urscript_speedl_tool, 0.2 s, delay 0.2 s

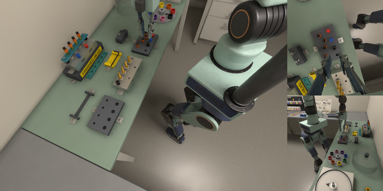R -12 459 547, -1 100 0, 90 1 -44, 26. Camera 1430, -5 90 44, 100 5 0

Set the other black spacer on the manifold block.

speedl(in_tool([0.002, 0.002, 0.070, 0.02, 0.00, 0.01]), a=5)
rq_move(207)
